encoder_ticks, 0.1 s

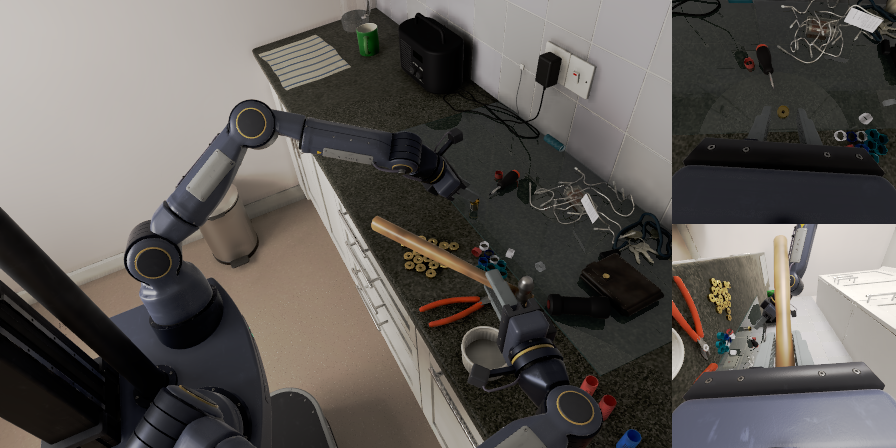R joints 50 66 68 65 13 70 -5, 607 -200 200, 18 98 0, 0 0 100, 24. L joints 2 59 23 60 114 -35 37, 766 120 73, 66 -7 -75, -11 -99 0, 36. Torso joints 527. Camera 307 -559 844, 13 68 -72, 92 -35 -17
2619,2798,2823,2784,2197,2844,1992,24,2075,2721,2309,2735,3340,1651,2463,36,527

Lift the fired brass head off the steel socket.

2619,2798,2824,2785,2198,2844,1991,0,2073,2725,2309,2730,3340,1650,2462,36,527
